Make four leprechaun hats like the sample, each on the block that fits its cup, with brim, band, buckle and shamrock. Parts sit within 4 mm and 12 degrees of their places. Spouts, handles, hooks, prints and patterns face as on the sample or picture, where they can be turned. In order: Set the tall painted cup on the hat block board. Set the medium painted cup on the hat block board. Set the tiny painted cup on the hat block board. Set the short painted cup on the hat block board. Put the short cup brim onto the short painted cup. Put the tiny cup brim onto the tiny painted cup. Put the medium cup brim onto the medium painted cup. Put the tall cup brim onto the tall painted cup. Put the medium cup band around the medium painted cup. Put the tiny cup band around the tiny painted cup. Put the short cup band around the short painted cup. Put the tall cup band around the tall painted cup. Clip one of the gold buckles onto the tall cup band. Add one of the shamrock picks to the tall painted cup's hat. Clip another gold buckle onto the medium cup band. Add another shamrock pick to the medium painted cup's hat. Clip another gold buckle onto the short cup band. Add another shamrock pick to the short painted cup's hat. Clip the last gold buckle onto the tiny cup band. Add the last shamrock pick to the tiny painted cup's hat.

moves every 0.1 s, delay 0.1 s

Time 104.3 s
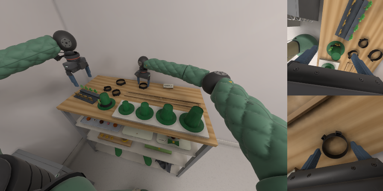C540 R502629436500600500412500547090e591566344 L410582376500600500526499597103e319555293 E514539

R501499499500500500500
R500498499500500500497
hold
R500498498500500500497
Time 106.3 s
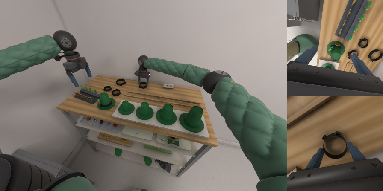C540 R502626435500600500412500547071e592564344 L410582376500600500526500597103e319555293 E514539

R515467465500493500500
R518469456500491500500
R520472450499490500500
R520475448499489500500
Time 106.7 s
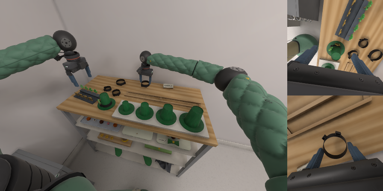C540 R506616425500600501409500541071e605558341 L410582376500600500526499597103e319555293 E514539

R520478447499489501500
R521480446499489500500
R522481445499489500500
R521482446499489500500
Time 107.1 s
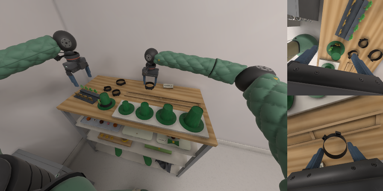C540 R515606401500600501403500524071e623554333 L410582376500600500526499597103e318555293 E514539

R522482445499489500500
R522484446499489500500
R522485445499489500500
R521485445499489500500
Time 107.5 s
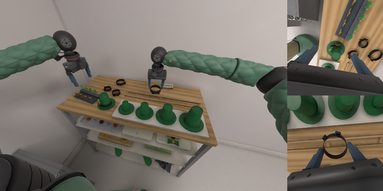C540 R524599379500600501400500508071e638552324 L410582377500600500526499597103e318555293 E514539

R522486444499488500500
R522489444499488500500e528497477
R520495449499489500500e524499479
R518501454499491500500
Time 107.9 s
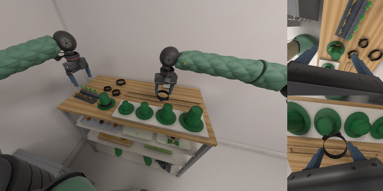C540 R532594357500600500400500492071e651550315 L409582377500600500526499597103e318555294 E514539

R512508470499494500500
R507511484
R502508494
R501502497500499500500
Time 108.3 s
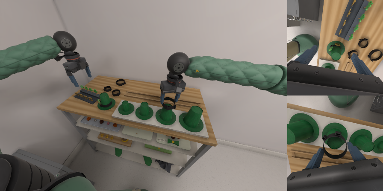C540 R537597344500600500401500483071e657552308 L409582377500600500526499597103e318555294 E514539

R501499498500499500500
hold
R501500499
R501506499
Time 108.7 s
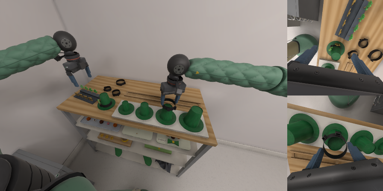C540 R537597343500600500402500482071e658553308 L409582377500600500526499597103e318555294 E514539

R501514500
R501528500
R501538500
R501540498e498523501
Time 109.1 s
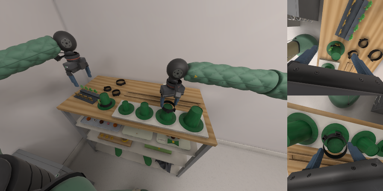C540 R538604344500600500402500482071e658557308 L409582377500600500526499597103e318555294 E514539

R500535498e498520501
R500526498e498515501
R501519499
R501511499
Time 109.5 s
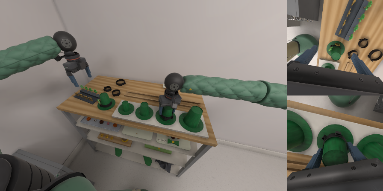C540 R537618344500600499402500482072e658565308 L409582377500600500526499597103e318555294 E514539

R500505499
R500501499501500500508
R501500499501500500514
R501499499500500500500
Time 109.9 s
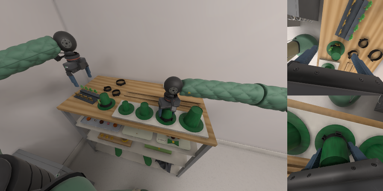C540 R537623344500600500402500482075e658567307 L409582377500600500526499597103e318555294 E514539

hold
hold
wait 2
R501492499 L502502504500499500500
R501485498 L504507512500497500500
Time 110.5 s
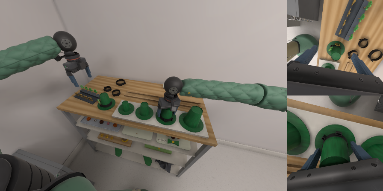C540 R537623344500600500402500482089e658567307 L409582377500600500526499597103e318555294 E514539

R502473498 L507516526500494500500
R505464498 L510524536500492500467
R511455497 L512528543500491500500
R518450495 L512529545500490500500
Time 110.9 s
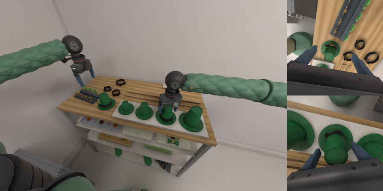C540 R538616344500600500402500482089e659562307 L411587385501600500520500598103e321557301 E514539

R525453492e516476482 L512528544501490501500
R532456490e521478475 L512530545501490501500
R540463488e526484467 L512531544501490500500
R546470486e530491460 L511534543501490500500
